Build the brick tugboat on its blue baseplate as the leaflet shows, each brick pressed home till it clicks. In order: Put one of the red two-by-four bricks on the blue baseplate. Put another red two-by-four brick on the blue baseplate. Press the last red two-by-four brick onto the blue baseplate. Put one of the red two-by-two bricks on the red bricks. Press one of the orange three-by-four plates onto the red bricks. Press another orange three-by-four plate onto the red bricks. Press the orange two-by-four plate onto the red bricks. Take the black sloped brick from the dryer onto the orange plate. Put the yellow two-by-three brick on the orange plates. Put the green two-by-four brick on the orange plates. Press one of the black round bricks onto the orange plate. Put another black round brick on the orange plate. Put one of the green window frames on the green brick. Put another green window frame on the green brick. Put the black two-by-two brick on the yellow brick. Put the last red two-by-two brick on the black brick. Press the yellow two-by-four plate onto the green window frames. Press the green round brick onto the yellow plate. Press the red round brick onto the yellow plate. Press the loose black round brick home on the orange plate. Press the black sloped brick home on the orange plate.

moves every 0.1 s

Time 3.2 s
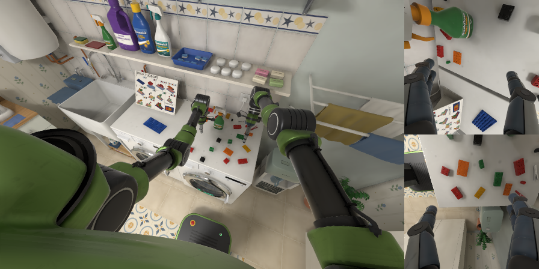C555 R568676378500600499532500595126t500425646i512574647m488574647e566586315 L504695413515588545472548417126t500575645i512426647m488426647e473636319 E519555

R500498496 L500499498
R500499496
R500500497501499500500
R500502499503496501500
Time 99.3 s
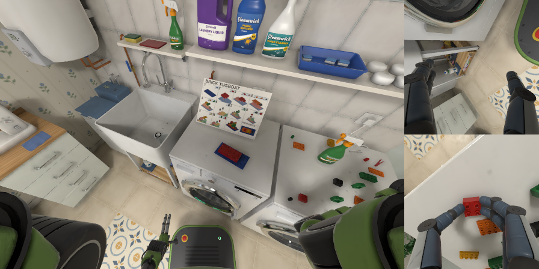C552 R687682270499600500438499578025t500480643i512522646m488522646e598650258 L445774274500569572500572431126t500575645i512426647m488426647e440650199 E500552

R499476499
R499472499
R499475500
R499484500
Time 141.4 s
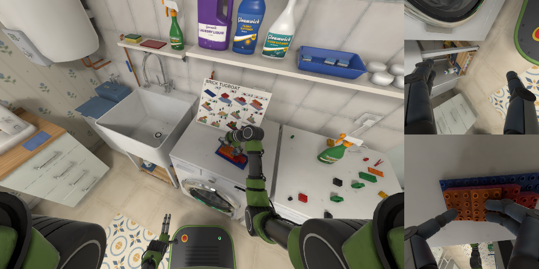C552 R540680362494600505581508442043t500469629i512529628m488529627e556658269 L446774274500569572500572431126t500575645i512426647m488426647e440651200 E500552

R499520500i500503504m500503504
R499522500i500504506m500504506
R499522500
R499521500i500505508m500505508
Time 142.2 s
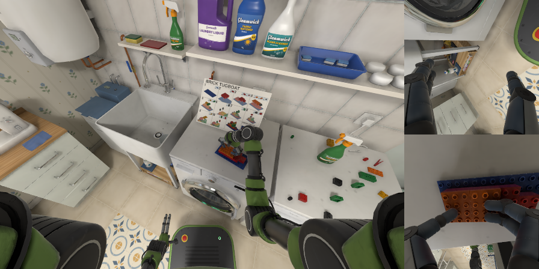C552 R540681363495600505581507442042t500469629i512528628m488528628e556658270 L446774275500569572500572431126t500575645i512426647m488426647e440651201 E500552

R499505500i500509509
R499503500m500509508
R500501499i500508506
R501500499
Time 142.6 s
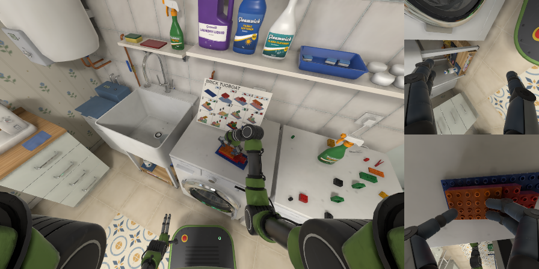C552 R539679362494600505581507442045t500469629i512531634m488531634e556658270 L446774274500569572500572431126t500575645i512426647m488426647e440650199 E500552

R501499498i500507502m500507503
R501496498i500505501
R501491498i500503500m500504500
R501485499i500499498m500502499
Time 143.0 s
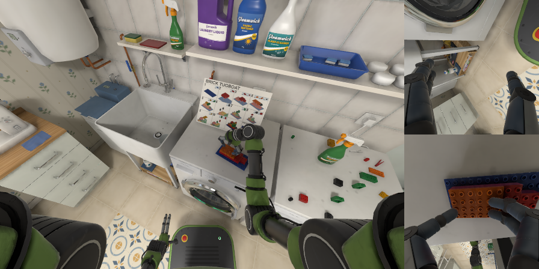C552 R539678361493600505581508442051t500469629i512536636m488537636e556658269 L446774274500570572500572430126t500575645i512426647m488426647e440650199 E500552

R501480499i500495496m500496496
R500484499i500495495m500494495
Ri500496497
Rm500497498
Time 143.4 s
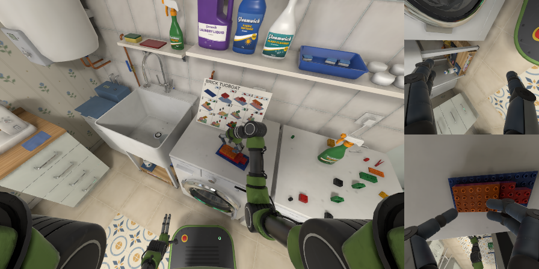C552 R539672361493600505581509442046t500469629i512531631m488532631e556657271 L446774274500570572500572430126t500575645i512426647m488426647e440650199 E500552

hold
hold
hold
B498495498
B494485494
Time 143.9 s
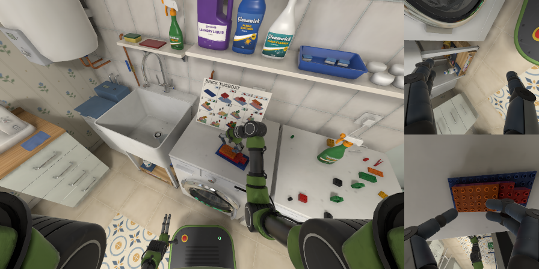C552 R540672361493600505581508442045t500469629i512531631m488531631e557657271 L447774273500570572500572430126t500575645i512426647m488426647e441650198 E500552

B489474490
B484464486
B480455482
B477447479
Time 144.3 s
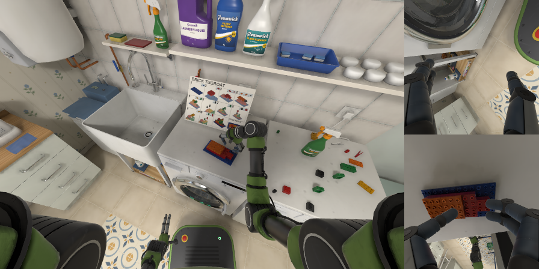C552 R540672361493600505581509442045t500469629i512531631m488531631e557657270 L446774273500570572500572430126t500575645i512426647m488426647e441650198 E500552

B474442477
B472438475
B471436474
B472436474
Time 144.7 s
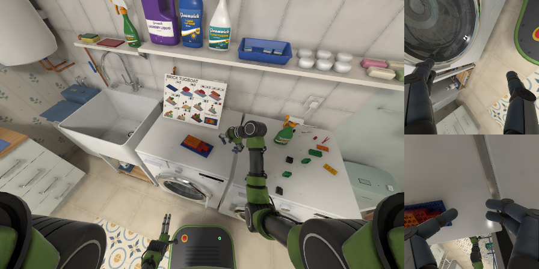C552 R539672361493600505581509442045t500469629i512531631m488531631e553657273 L446774273500570572500572430126t500575645i512426647m488426647e437650199 E500552

B473439476
B475443477
B477448479
B480455482
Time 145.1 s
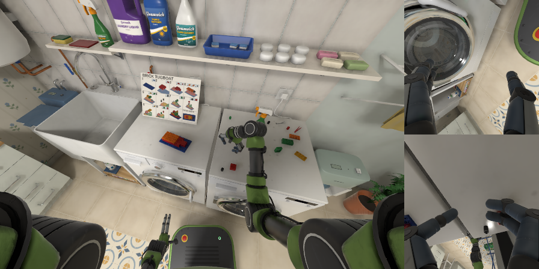C552 R539672361493600505581509442045t500469629i512531631m488531631e553657273 L445774274500569572500572431126t500575645i512426647m488426647e437650200 E500552

B484465486
B489475490
B494486494
hold
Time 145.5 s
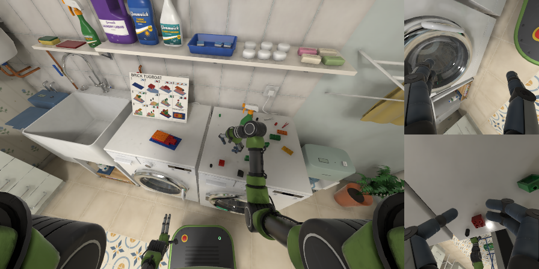C552 R538672361493600505581509442045t500469629i512531631m488531631e555657272 L445774274500569572500572431126t500575645i512426647m488426647e439650200 E500552

hold
hold
hold
hold
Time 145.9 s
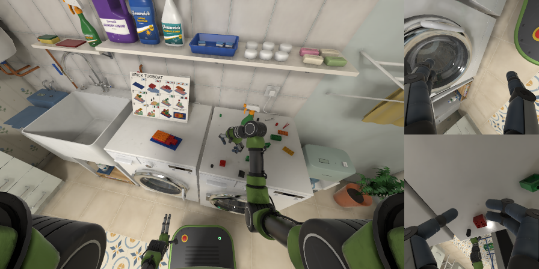C552 R539672361493600505581509442045t500469629i512531631m488531631e557657271 L446774273500570572500572430126t500575645i512426647m488426647e441650199 E500552

hold
hold
hold
hold
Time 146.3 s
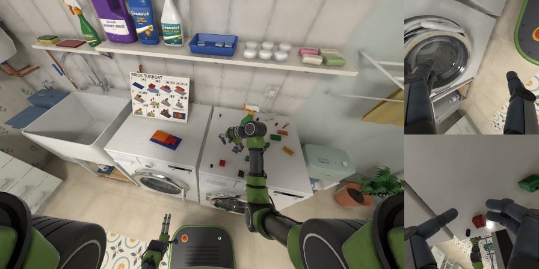C552 R539672361493600505581509442045t500469629i512531631m488531631e556657271 L446774274500570572500572430126t500575645i512426647m488426647e440650199 E500552

R511487501t500505501i500495500m500495500
R526477503500502500500
R548477507500508500500t500505500i500495500m500495500
R565487509499516499500t500501500i500499500m500499500
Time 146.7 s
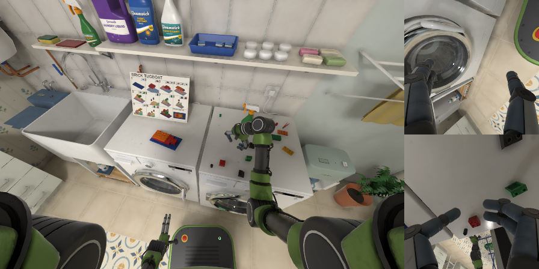C552 R549666363493600506578509438035t500474630i512526631m488526631e559656274 L446774274500570572500572430126t500575645i512426647m488426647e440650199 E500552

R578496512499523499500t500502499i500498499m500498499
R583501513498528498500m500499500
R584503514498532498500t500502499
R584504516498535498500i500499500m500499500
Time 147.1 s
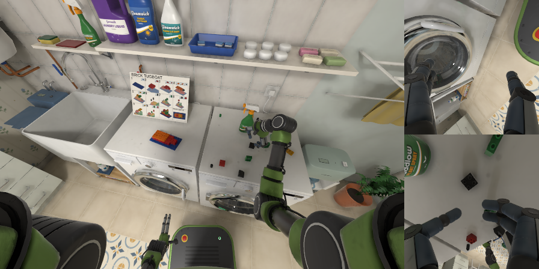C552 R577667368496600505554506416033t500475629i512525630m488525631e566654278 L446774274500570572500572430126t500575645i512426647m488426647e440650199 E500552

R583504519498536498500t500501500
R582503523498537498500
R580502528498537498500t500501500m500499500
R578502533498536499500t500500501
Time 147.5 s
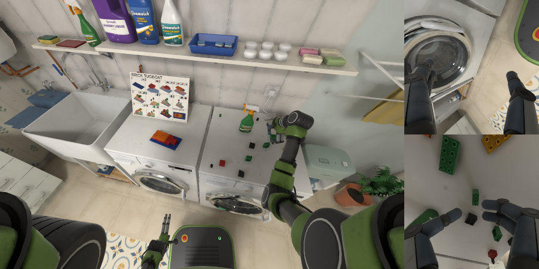C552 R605668376498600503514503401031t500476629i512524630m488524630e574650284 L446774274500570572500572430126t500575645i512426647m488426647e440650199 E500552

R575502539499535499500
R572502543499532499500
R566502545499528498500
R559503543499523498500
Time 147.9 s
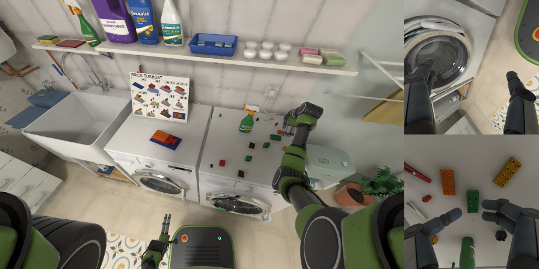C552 R629670390499600500478500403031t500476630i512524630m488524630e585638298 L445774273500570572500572430126t500575645i512426647m488426647e440650199 E500552

R548508537500515499500
R536512528501509499500
R521510517
hold
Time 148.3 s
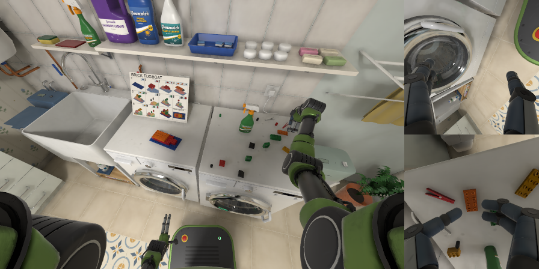C552 R640673399499600500467499406031t500476630i512524630m488524630e593625307 L445774273500570572500572430126t500575645i512426647m488426647e440650198 E500552

hold
hold
hold
hold
hold
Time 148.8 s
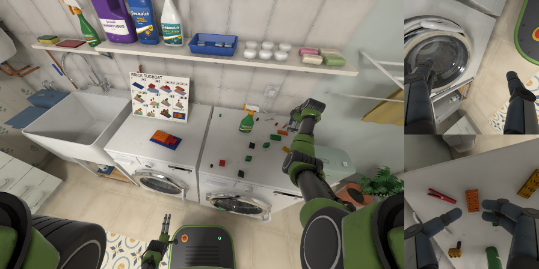C552 R641673400500600501467500406031t500476630i512524630m488524630e593624308 L445774273500570572500572430126t500575645i512426647m488426647e440650199 E500552

R498499500
hold
hold
hold
R499511498500499499500
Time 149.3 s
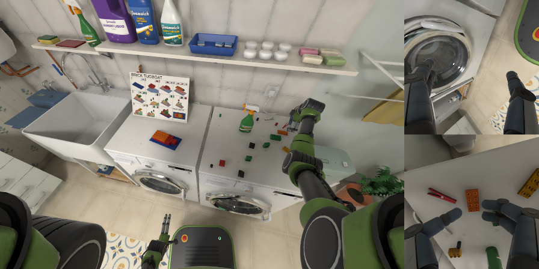C552 R641673400500600501467501406031t500476630i512524630m488524630e593624308 L445774273500570572500572430126t500575645i512426647m488426647e440650199 E500552

R499524498499498499500
R498535497
R498535498499498500500
R498529498
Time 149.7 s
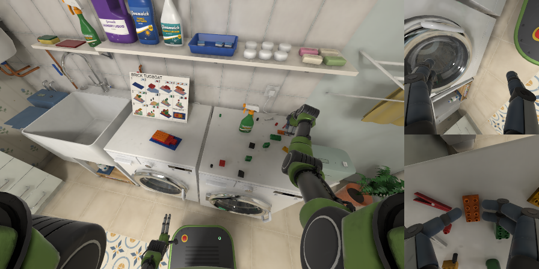C552 R641685399500600499469499405031t500476630i512524630m488524630e592625308 L445774273500570572500572430126t500575645i512426647m488426647e440650199 E500552

R499522499
R499512499
hold
hold
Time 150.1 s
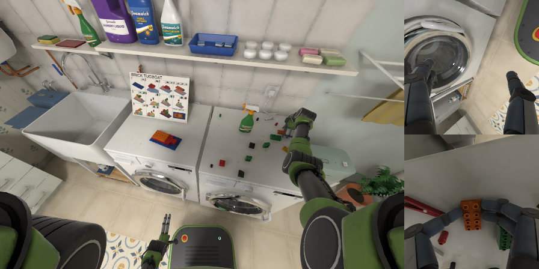C552 R641689399500600499470499405031t500476630i512524630m488524630e593624308 L445774273500570572500572430126t500575645i512426647m488426647e440650199 E500552

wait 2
Rt500504499i500496500m500496500
Rt500512500i500489501m500488500
Rt500512500i500489500
Rt500500499i500500499m500500499
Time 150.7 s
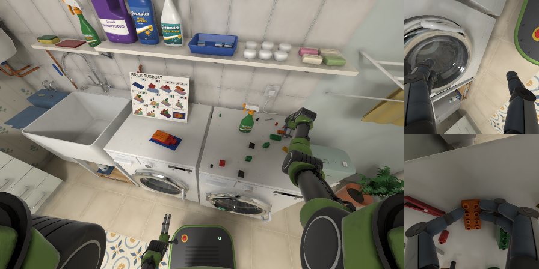C552 R641688400500600500470500405021t500482630i512520632m488520632e593624308 L445774273500569572500572430126t500575645i512426647m488426647e440650199 E500552

Rt500499498i500500498m500500498
Rt500501497i500500497m500500497
Rt500503499i500497499m500497499
hold
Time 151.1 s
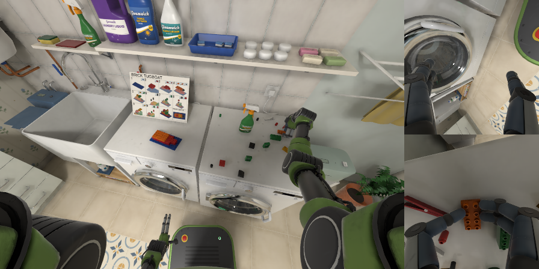C552 R641689400500600500470500405021t500481628i512520630m488520630e593624308 L445774273500570572500572430126t500575645i512426647m488426647e440650199 E500552

R499498499
R499496499
R499493499t500503499
R500486499
R499480499
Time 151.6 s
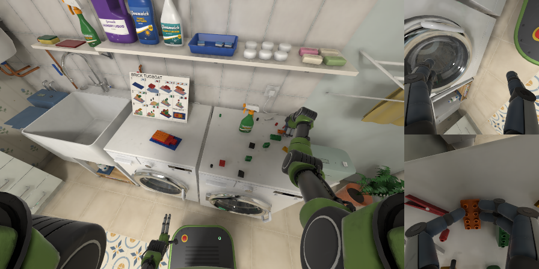C552 R640687399500600499470499405021t500481629i512519630m488519631e592625308 L445774273500570572500572430126t500575645i512426647m488426647e440650198 E500552

R499473499
R499472498
R499479499
R500488499
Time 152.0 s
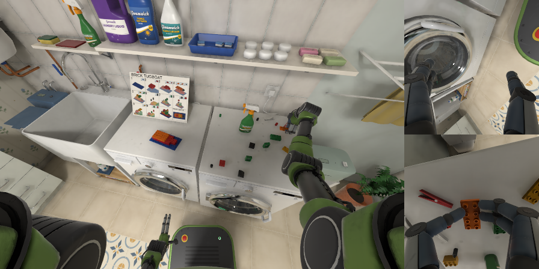C552 R641679399500600500470500405021t500481629i512519630m488519631e592625308 L445774273500570572500572430126t500575645i512426647m488426647e440650199 E500552

hold
hold
R499499499
R496498498
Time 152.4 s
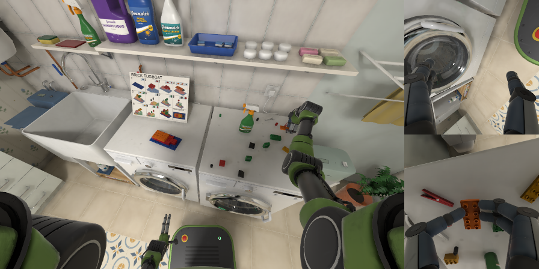C552 R641678399500600499470499405021t500481629i512519630m488519631e593625308 L445774273500570572500572430126t500575645i512426647m488426647e440650199 E500552

R484492494
R467485488500498500500
R449478481500495500500
R436476476500491500500
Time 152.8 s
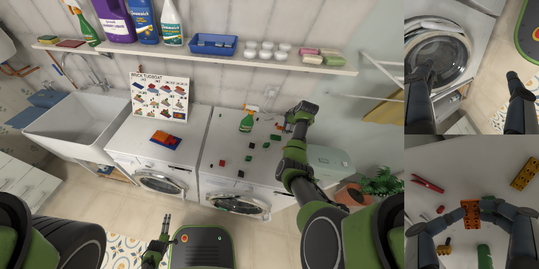C552 R632674396500600500472500404021t500481629i512519630m488519631e587632304 L445774273500570572500572430126t500575645i512426647m488426647e439650198 E500552

R428475473500488500500
R424475473500485500500
R422477475500483500500
R420479477500482500500
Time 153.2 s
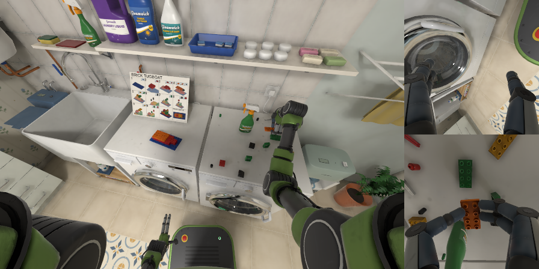C552 R604665387501600501490501401021t500481629i512519630m488519631e576643295 L445774273500570572500572430126t500575645i512426647m488426647e440650199 E500552

R418483480499481501500t500504498
R417486483499480501500
R417490487500479501500
R416493490500478501500
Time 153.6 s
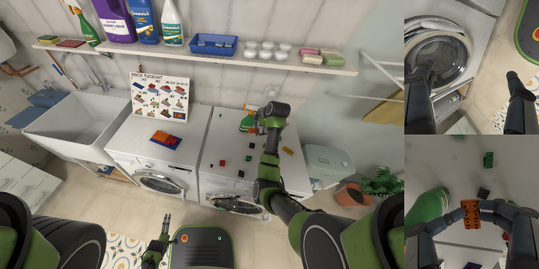C552 R577661382501600501513501401021t500481629i512519630m488519631e566648291 L446774273500570572500572430126t500575645i512426647m488426647e440650199 E500552

R415496493500478501500
R415498496500478501500
R415501498500477501500
R416503500500477501500
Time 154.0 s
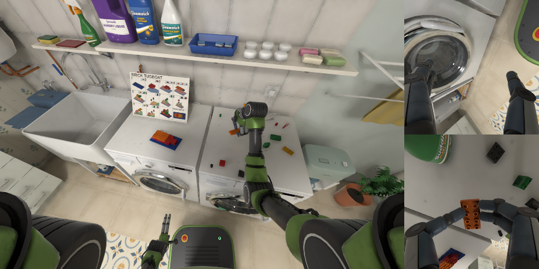C552 R552660381500600502535501406021t500481629i512519630m488519631e557649289 L446774273500570572500572430126t500575645i512426647m488426647e440650199 E500552

R416505501500477501500
R416505503501477501500
R416506503501478501500
R417507504501478501500
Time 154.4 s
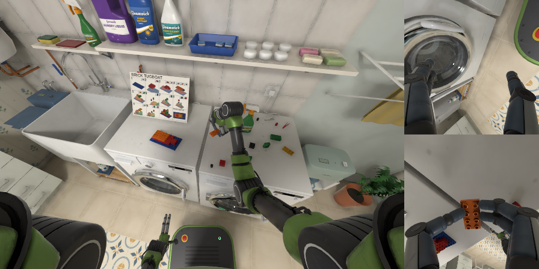C552 R519663382500600502561501421021t500481629i512519630m488519631e547648291 L446774273500570572500572430126t500575645i512426647m488426647e440650199 E500552

R417507504500479501500
R417507504500479501500
R417507504500480501500
R417507504501481501500
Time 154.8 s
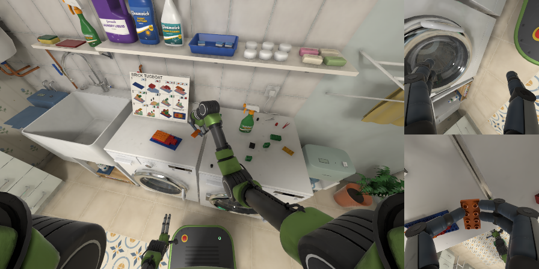C552 R491666383499600501579501438021t500481629i512519630m488519631e536642296 L446774273500570572500572430126t500575645i512426647m488426647e440650199 E500552

R417507504501483501500
R418507504501484501500
R423510504501486501500
R431513503501488501500
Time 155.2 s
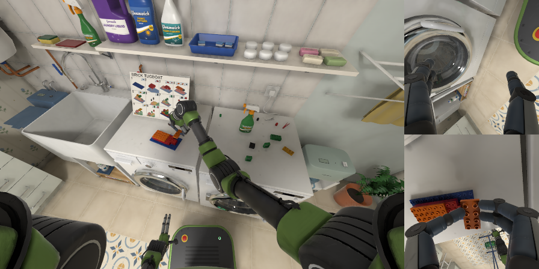C552 R466668385499600501588501453021t500481629i512519630m488519631e523633302 L446774273500570572500572430126t500575645i512426647m488426647e440650199 E500552

R447521502501492501500
R464525501
R483521501
hold
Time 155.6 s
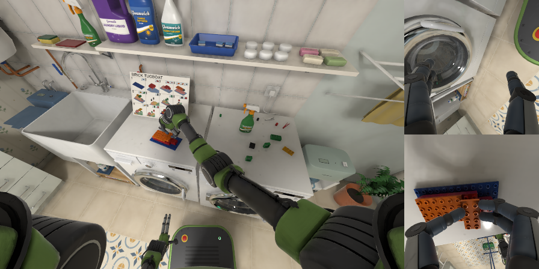C552 R451676385499600501591502459021t500481629i512519630m488519631e516625305 L446774273500570572500572430126t500575645i512426647m488426647e441650199 E500552

hold
R501500500500500501500
hold
R501499499
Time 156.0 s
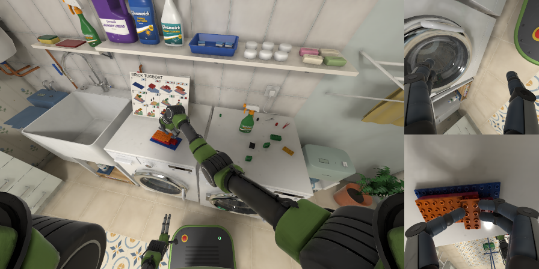C552 R451677386498600502591503459021t500481629i512519630m488519631e515625305 L446774273500570572500572430126t500575645i512426647m488426647e440650199 E500552

R501500499
R501506499500500501500
R501512500
R501512499
